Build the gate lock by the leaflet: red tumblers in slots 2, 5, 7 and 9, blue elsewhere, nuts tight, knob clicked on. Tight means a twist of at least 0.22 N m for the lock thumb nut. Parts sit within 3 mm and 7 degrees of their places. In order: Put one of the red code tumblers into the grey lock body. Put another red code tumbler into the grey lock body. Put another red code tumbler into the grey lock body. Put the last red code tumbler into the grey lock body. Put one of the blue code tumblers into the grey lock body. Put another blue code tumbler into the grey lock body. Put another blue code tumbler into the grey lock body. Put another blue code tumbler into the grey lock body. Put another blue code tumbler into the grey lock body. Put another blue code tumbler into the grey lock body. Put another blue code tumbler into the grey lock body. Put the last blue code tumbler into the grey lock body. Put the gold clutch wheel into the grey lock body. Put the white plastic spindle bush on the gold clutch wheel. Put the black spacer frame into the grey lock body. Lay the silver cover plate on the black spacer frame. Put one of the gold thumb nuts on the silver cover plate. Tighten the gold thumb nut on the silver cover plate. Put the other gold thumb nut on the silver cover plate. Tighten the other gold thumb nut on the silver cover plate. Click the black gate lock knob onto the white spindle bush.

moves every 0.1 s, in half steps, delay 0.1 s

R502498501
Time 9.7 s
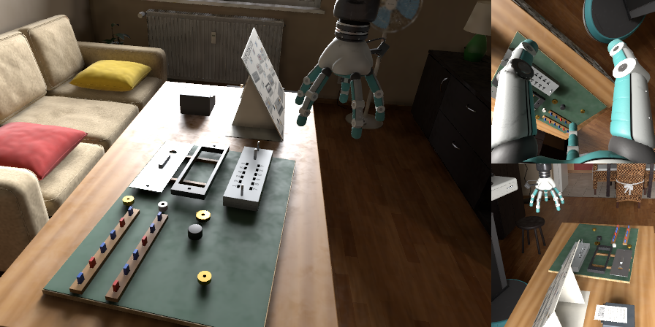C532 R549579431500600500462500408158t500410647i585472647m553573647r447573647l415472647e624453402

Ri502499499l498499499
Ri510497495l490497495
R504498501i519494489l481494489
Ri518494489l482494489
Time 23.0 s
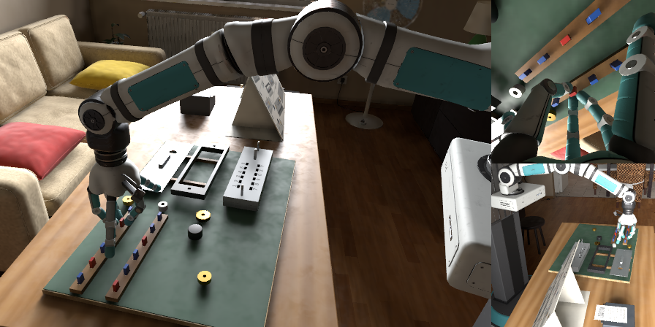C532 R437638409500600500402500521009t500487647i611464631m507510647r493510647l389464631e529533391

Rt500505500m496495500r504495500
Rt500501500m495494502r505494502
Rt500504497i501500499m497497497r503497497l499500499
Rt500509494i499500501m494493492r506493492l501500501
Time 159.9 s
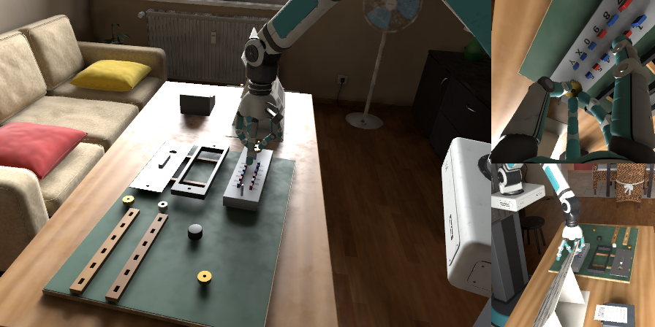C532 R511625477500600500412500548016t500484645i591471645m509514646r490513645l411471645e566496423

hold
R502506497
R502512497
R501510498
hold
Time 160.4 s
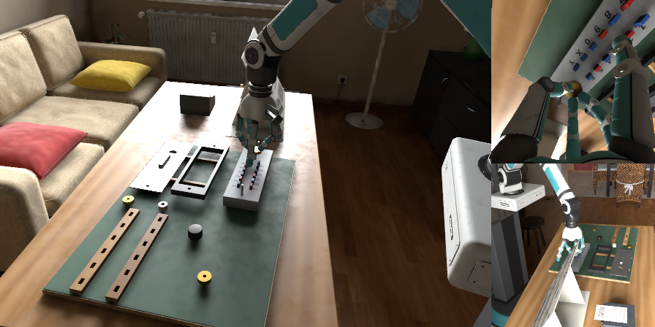C532 R511627477500600500412500548016t500484645i591471645m509514646r490513645l411471645e565497424

hold
hold
R502508497
R502516497r510488491l499500500
R501522498t500511493i505498497m494490493r506493494l494498497
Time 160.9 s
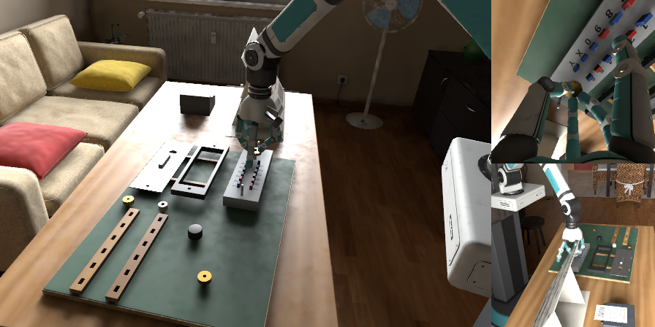C532 R511629477500600500412500548017t500484645i591471645m509514646r490513645l411471645e565498424

R501520498t500498499i515495490m501501498r499502499l487496492
R501512498t500489501i515495490m507508500r494509501l479493486
Rt500487502i513496491m508510501r493511502
R501498498i510497492l489496491
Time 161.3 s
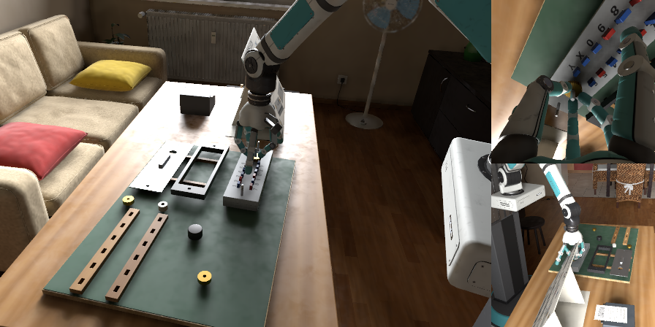C532 R511632477500600500412500548027t500478645i605466636m512517645r487517645l394465635e564499425

Rt500496501m503504501r497504501l496499496
Rl497499497
Rl497499497
Rl496499496
hold
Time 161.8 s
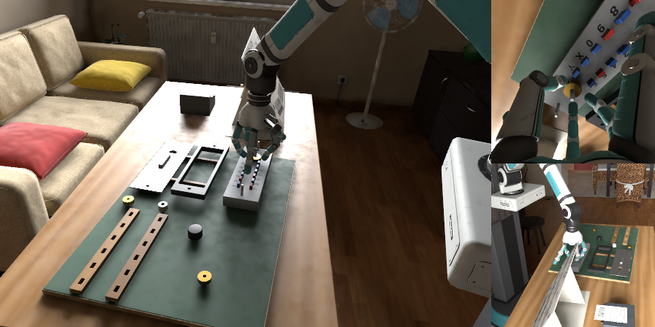C532 R511632477500600500412500548041t500471647i612464630m517523647r483523647l389464631e564499425

hold
R501476498t500501500m499499500r501499500
R497458495t500502500l498499498
R474456475500496500500t500504498m498497499r502497499l499500499
R450468450500490500500t500501500m500499500r500499500l497499497
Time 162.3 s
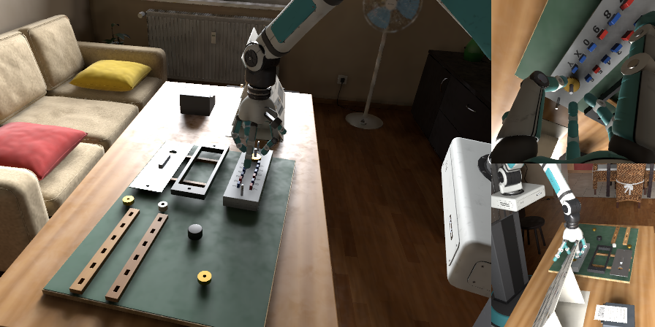C532 R509626475500600500412500547038t500473647i612464630m516522647r484522647l389464631e564496422

R430480434500486500500
R425492428500484500500t500499500m500499500r501500500l497499497
R423500426500484500500m499500500r500501500
R423500426500486500500
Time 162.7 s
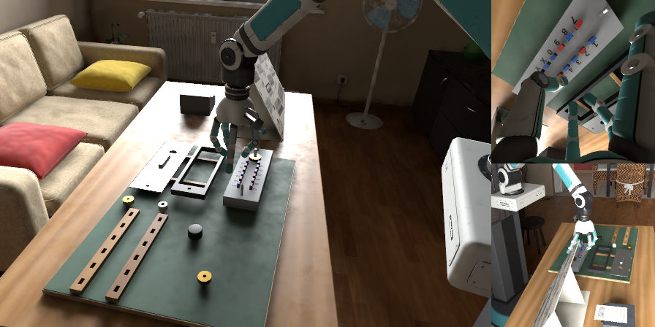C532 R493624461500600500407500537037t500473646i612464630m516521647r485522647l389464631e557497415

R422498428500486500500
R425498428499484502500t500501500r500499500
R425498428499484502500t500502499m499498499r501498499l499500499
R425498428499484502500t500500501m500499500r500499500l498500498
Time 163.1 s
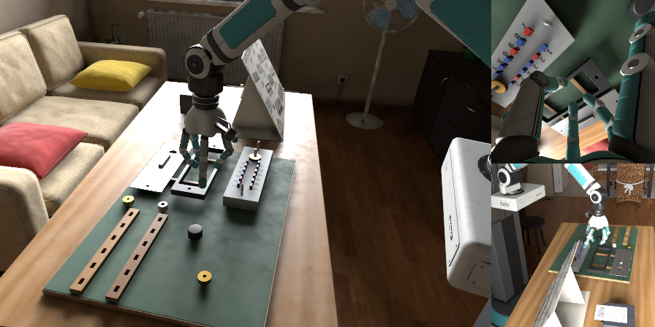C532 R476624445501600500403501526036t500474646i612464630m515521646r484521646l389464631e549501408

R422498428500484500500t500501500m499498500r501499500l498500498
R425502430500486500500t500504499i498500501m498496499r503497499l500500499
R438522440499488502500t500500501i500500499m501501500r500501500l496498496
R454540456499490502500t500499500r499501500l498499498
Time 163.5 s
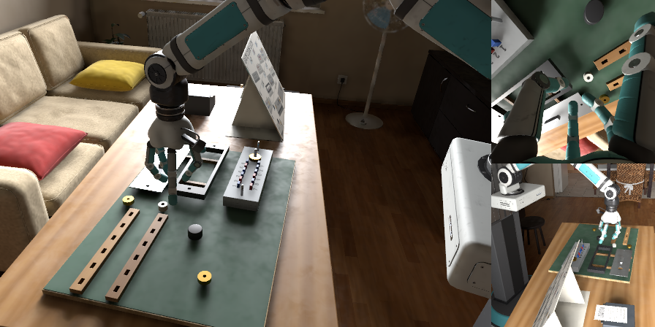C532 R460626430501600500401501516031t500476646i611464631m514519646r486520646l391465633e541509401

R476550476t500498501i502499498l496499496
R493548492i501500500
R503528502
R503508502i500500501
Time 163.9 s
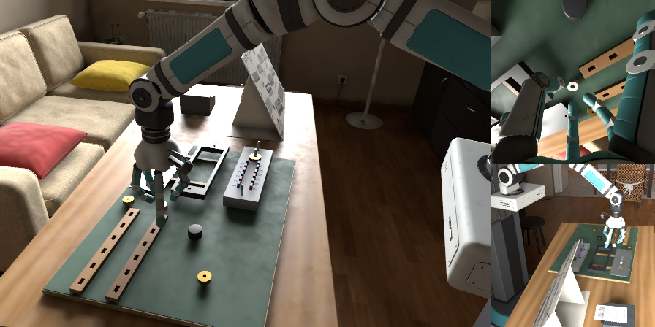C532 R456635427501600500401501514036t500474647i613463629m516521646r485521646l387464629e537517400

hold
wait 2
Ri502499498
hold
hold
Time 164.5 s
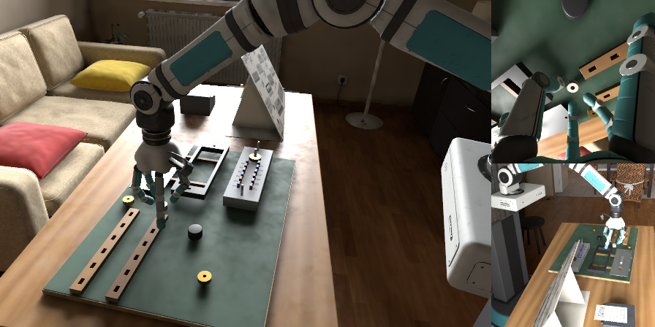C532 R456635427501600500401501514036t500474647i612464630m516521646r485521646l387464629e537517400

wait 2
R503496502
Ri499500500
R503498502
hold
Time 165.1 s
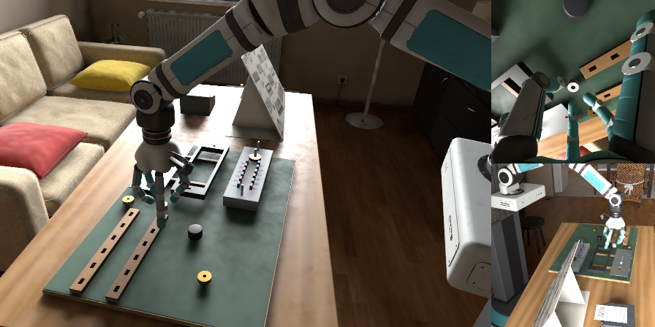C532 R456635428501600500401501514036t500474647i612463630m516521646r485521646l387464629e537517401

hold
R503510502i501500500
R503524502t500502500m499499500r501499500
R502528501t500505500m497496500r502497500
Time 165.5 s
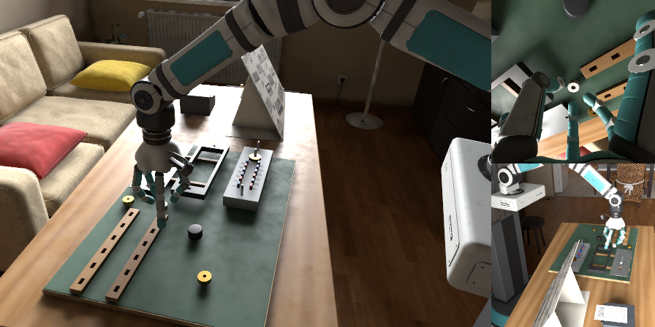C532 R456637428501600500401501514036t500474647i613463628m516521646r485521646l387464629e536518401

R500520503t500505500
R502510501t500505500m497496500r503497500
Rt500505500m497496500r503496500
R503498500t500505500m497496500
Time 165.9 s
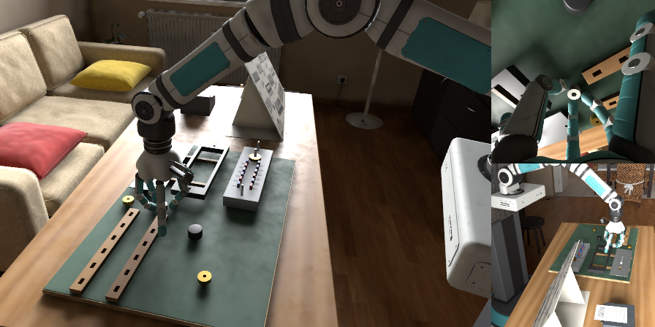C532 R456641428501600500401501514026t500480647i613463629m513517647r487518646l387464629e536520401

Rt500506500m497496500r503496500
Rt500506500m497496500r503496500
Rt500500499m500500499r503496500
Rm500500499r503496500
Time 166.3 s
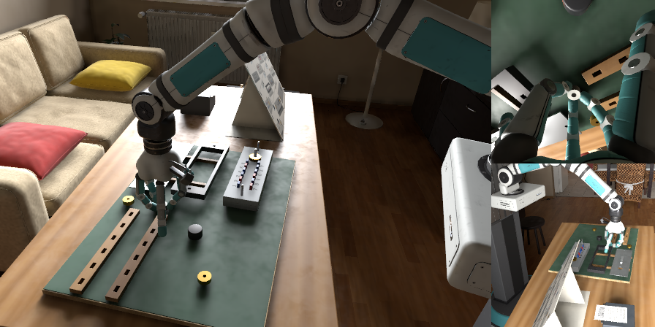C532 R456641428501600500401501514018t500484648i613463629m511515648r490514647l387464629e536520401

Rt500507497m497495498r501498499l501500501
Rt500512496i497501503m495493497r502496497l504501504
Rt500512495i493502506m494492496r503496496l506502505
R502494501t500510495i493503506r504495496l506502505
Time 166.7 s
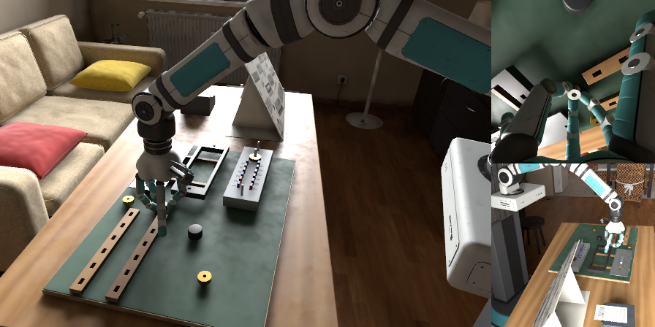C532 R456641428501600500401501514017t500485647i612464630m510515647r491513647l389464631e536520401

R502476501i493502505m495490495r504494496l506502505
R502450501i494502505m496490495l506502505
R503426502i494502504l506502505
R509416507i494502504l506502504
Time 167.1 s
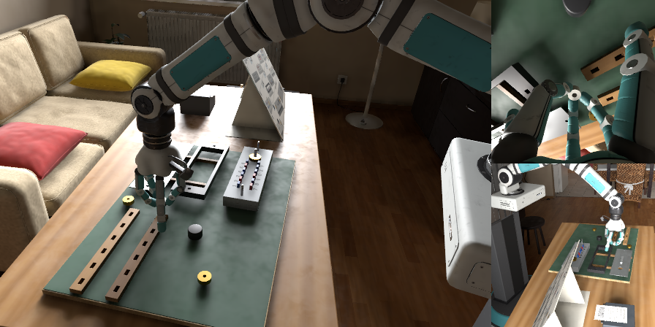C532 R456634428500600500401500514016t500486647i603466637m510515647r491513646l396467637e538515400

R532430528500506500500i495502503l507502504
R556452549500510500500i494502504
R575474567500514500500i494502504l506502503
R583490573500516500500l506502503
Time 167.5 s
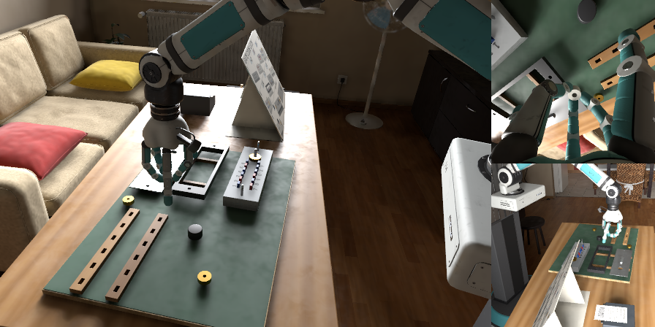C532 R466621437500600500402500520016t500486647i595469643m510515647r491513646l405469642e546503404

R586498575500516500500
R584498574500516500500i500500499l504501502
R583498576500516500500
R584498574500516497500t500510495i499500500m495489495
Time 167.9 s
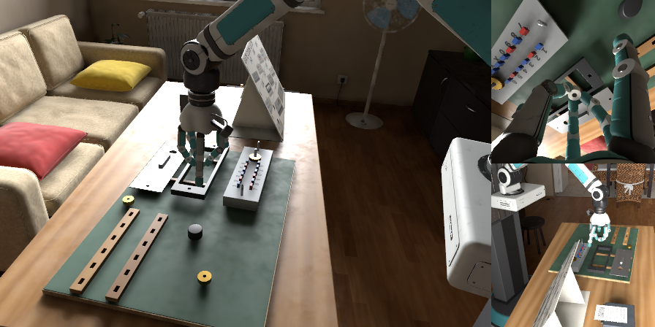C532 R482621451499600500405500530016t500486647i592470644m510515647r491513646l409471644e554497411

R586498575501516498500i496501502
R584498574500514500500m495489494r504494496
R584498574500514500500
R579500570501516498500t500511494m494489494
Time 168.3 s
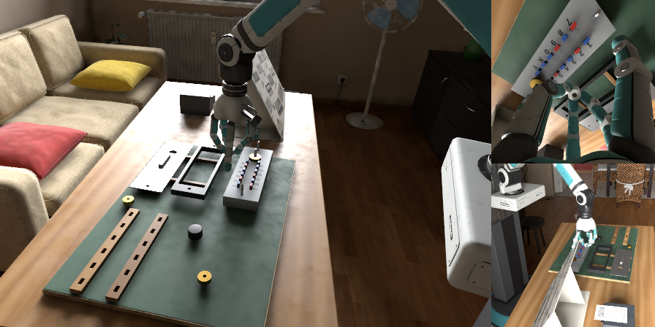C532 R500621467500600499409500541016t500485647i590471645m511515648r491513646l410471645e563494418

R562506557501512498500
R543512536500508500500
R520510516t500512494m494489494
R508502503r505494496
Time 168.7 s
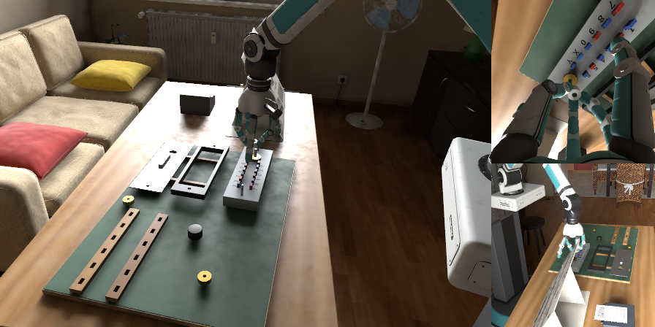C532 R511623478500600499412500548016t500485647i589471645m511515647r491513646l410471645e567495423

R503498500501500498500m494488493
Rt500512493r505493496
R501498498
hold
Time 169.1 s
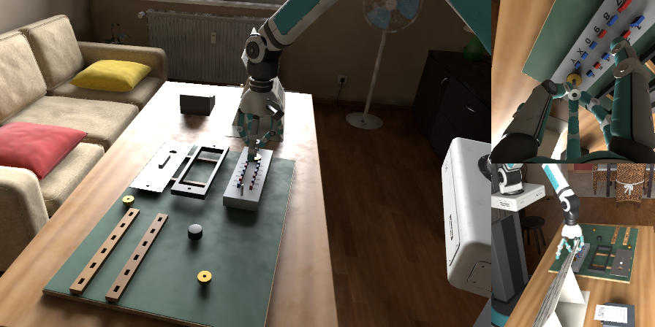C532 R512623478500600500412500548016t500486647i589471645m511515647r491513646l410471645e566495423

hold
hold
R501498498
R500498497
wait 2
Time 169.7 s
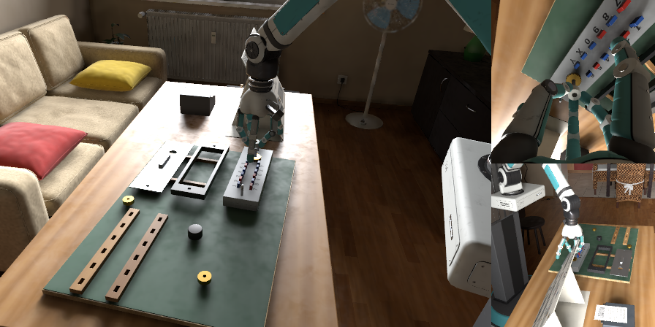C532 R511623477500600500412501548016t500486647i589471645m511515647r491513646l410471645e566495423

hold
R503506500
R503514500
R503518500
R501514498
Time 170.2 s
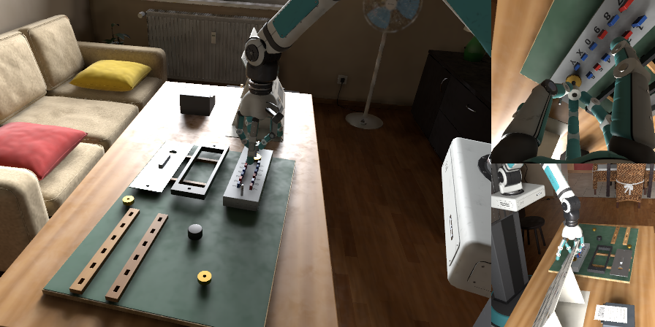C532 R512626477501600500412501548016t500485647i589471645m511515647r492513646l410471645e566496423

R501506498
hold
hold
R501506498
R501514498
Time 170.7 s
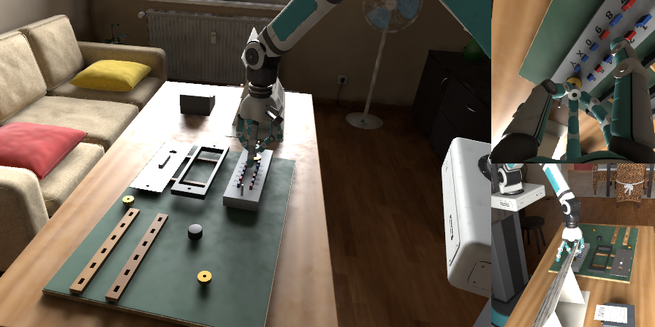C532 R512627477500600500412501548016t500485647i589471645m511515647r491513646l410471645e565497424

hold
hold
R501500498
hold
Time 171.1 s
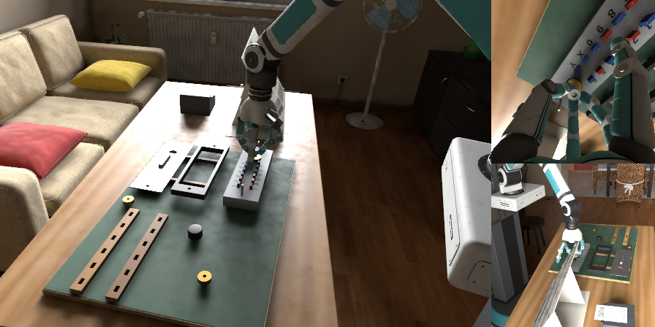C532 R512629477500600500412501548016t500485647i589471645m510514647r491513646l410471645e565498424

Rt501510495m495491495r503495497
R501508498t500503498m498497498r501498499
R501516498t500499500m501500500r500501500
R501512498m501500500
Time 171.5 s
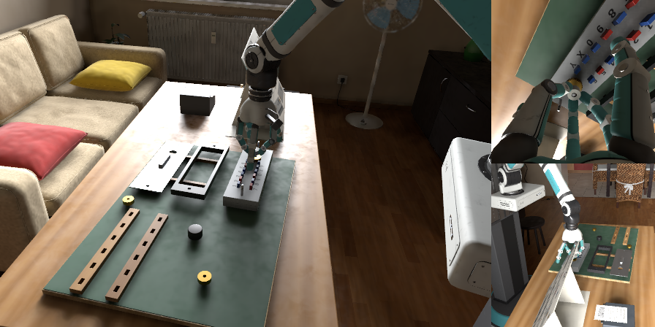C532 R512630477501600500412501548017t500484648i589471645m510515647r490513646l410471645e564499425

Rm501500500r500501500
R503498500t500499500m501501500
Rt500497500m502503500r498502500
Rt500492499i508497496m504505499r496505500l492498496
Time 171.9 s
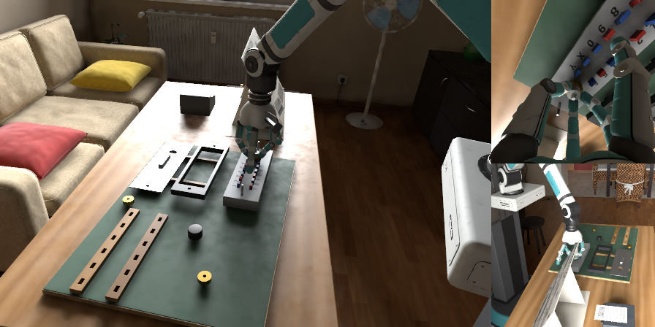C532 R512632477500600500412501548020t500483648i589471645m512516647r490514646l410471645e564499425

Ri513496492m503504499r496505500l487496492
Rt500496499i518494488m501502499l487496492
R501498498i515495489m500499500r499501500l487496491
Rt500501500i510497492m499499500l490497493
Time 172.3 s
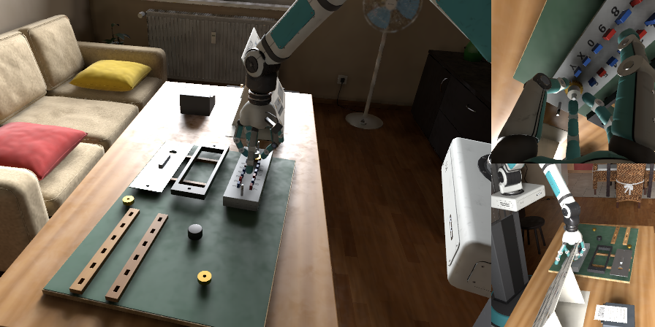C532 R512632477500600500412501548032t500476647i603466637m514520646r486519646l398467638e564499425

Ri506498495l492497493
R501494498t500498500i504499497m501502500r498502500l495498496
R500476500t500497500
R494458498500498500500t500498500i501500499m501501500r499501500
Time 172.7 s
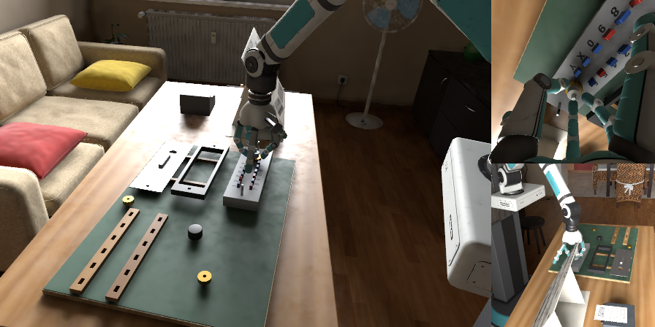C532 R511631477501600500412501548033t500475647i612463630m514520646r486520646l388464630e564498424

R460460489500490500500t500496500m502503500r498503500
R425474479500482500500t500498500m501502500r499502500
R401488473500478500500t500496500i503499497m503504500r497504500
R397496469500476500500t500499500i503499497m501502500r499502500
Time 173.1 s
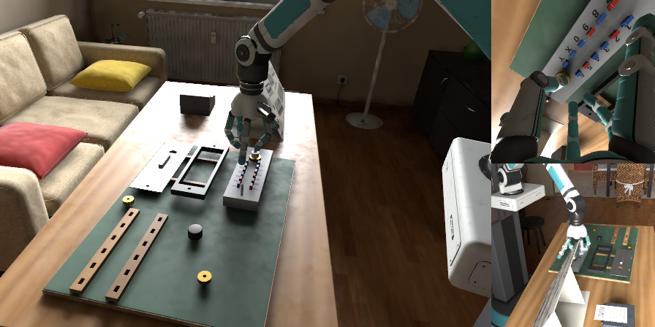C532 R500624475501600500408501540039t500472647i610464632m516522646r484522646l387464629e559500421

R397498469500476500500t500496500i504499496m503504500r497504500
R401500473500478503500t500499500i503499497m501501500r499501500
R426512480500482503500t500496500m503504500r497504500
R457522486499490502500t500493500m504505500r496506500
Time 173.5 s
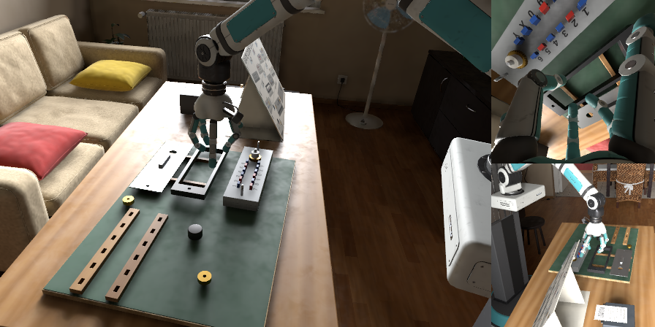C532 R478624469501600500403500524046t500469647i611464631m518525646r482525646l387464629e550510419

R482516494499496502500t500490500m506508500r494508500
Rt500489500m507509500r494509500
Rt500489500m507510500r493509500
Rt500489500m507510500r493509500
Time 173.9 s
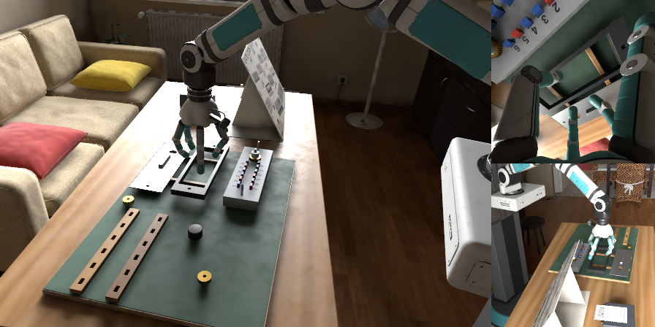C532 R475627468500600499402500521068t500457647i612464630m525534646r475534646l387464629e548513419

Rt500489500m507509500r493510500
Rt500489500m507509500r493510500
Rt500489500m507509500r493510500
Rt500492500m505507500
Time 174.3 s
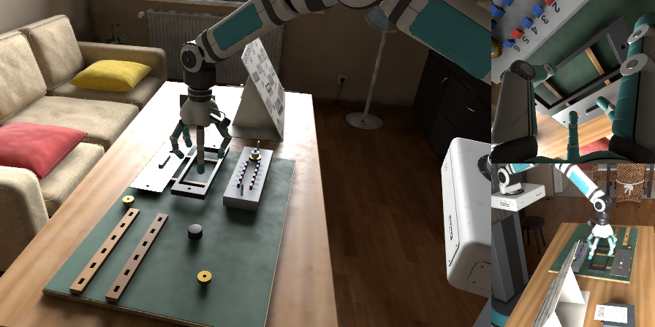C532 R475627468500600499402500521096t500443647i612464630m533545647r467545646l387464629e548513419

hold
hold
R502514501
R503532502
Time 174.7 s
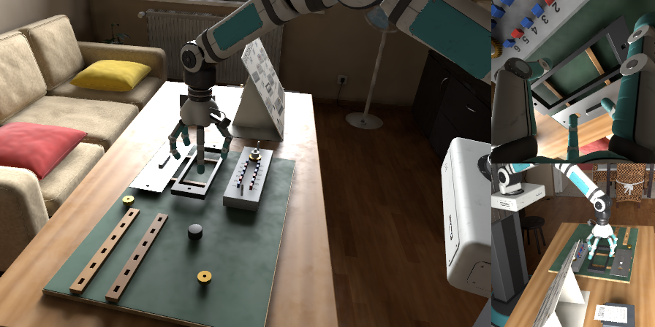C532 R474627468500600500402500521108t500437647i612464630m537550647r463550646l387464629e548514419

R504538501
R503534500t500502500i501500499m499499500r501498500
R501530498t500505500m497496500r503496500
R503528500r503496500
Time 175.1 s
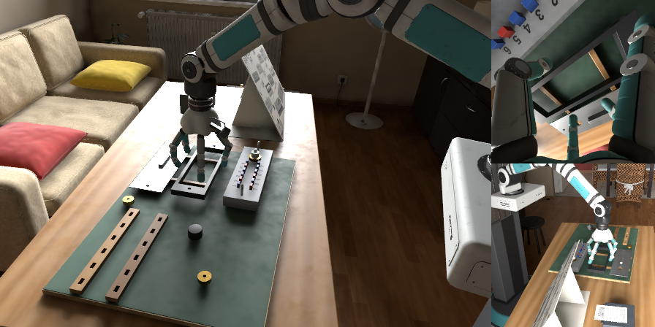C532 R475636468500600499402500521107t500438647i612464630m536550647r464550646l387464629e546518420

R503514500t500504500m497496500r503496500
R503504500t500504500m497496500r503496500
Rt500504500m497496500r503496500
Rt500505500m497496500r503496500
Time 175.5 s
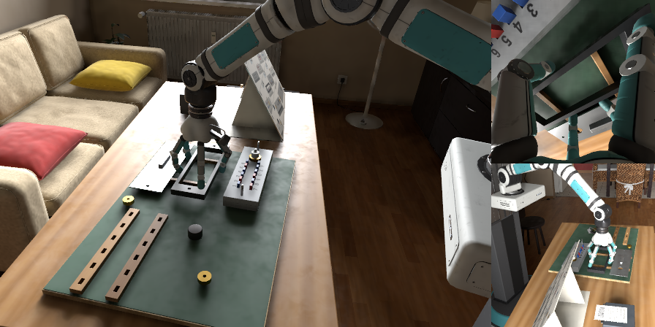C532 R475639468500600499402500521096t500444647i611464631m533545647r467545646l387464629e546520421

Rt500501500m500499500r500499500
Rt500505499i501499499m498497500r502497500l501500501
Rt500509498i498500502m496494499r504494499l504501504
Rt500512498i495501505m494491499r506491499l506502505
Ri492503506l507502506
Rt500512498i493503506m494490498r506490498l506502505
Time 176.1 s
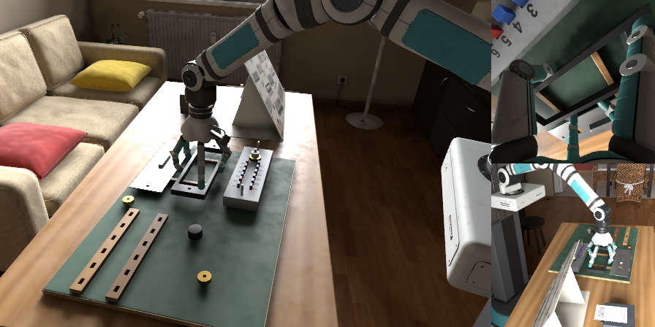C532 R475639468500600499402500521091t500446646i608465634m531544647r469544646l392465633e546520421

Rt500513498i495502504r506490499l506502505
Ri496501503
R502496501i495501503l507502505
R503478500
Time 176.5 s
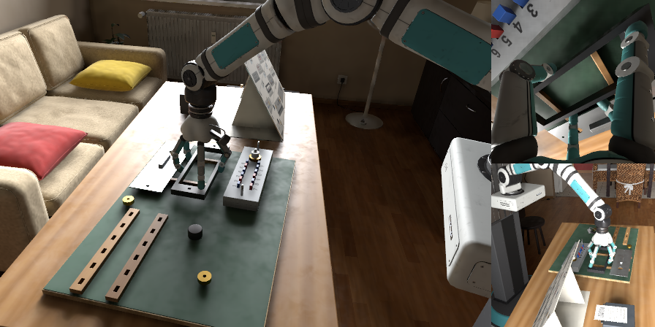C532 R475638468500600499402500521090t500446647i605466636m531543646r469544647l394465635e546520421

R503458500
R503438500i494502504l506502505
R507430498
R528436494
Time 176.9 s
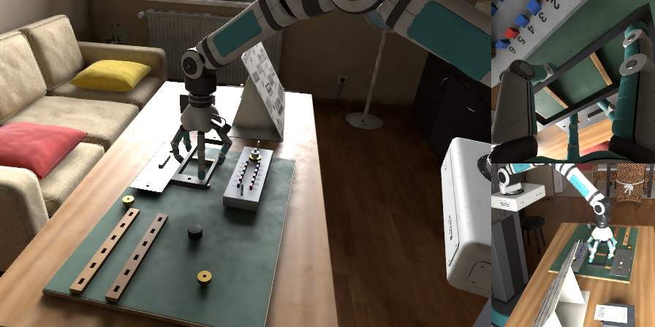C532 R475627468500600500402500521090t500446647i604466636m530543646r469544647l395466636e548512419

R556452491
R580472486
R595488483i494502504m496490499r504490498l505502503
R602498481
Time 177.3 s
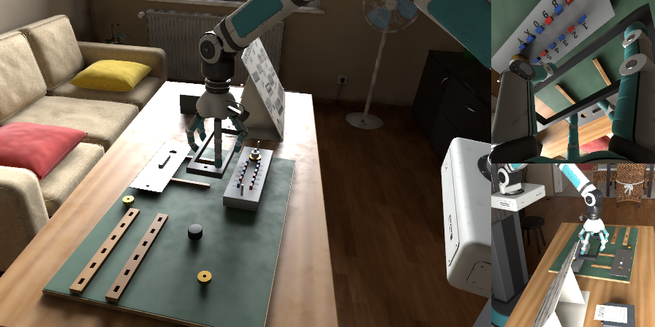C532 R490621465500600500402500521090t500446647i604466637m530543646r469544647l396466637e557498416

R598500483501498498500
R574506484i494502504l506502504
R547510489
R524508496498500499500
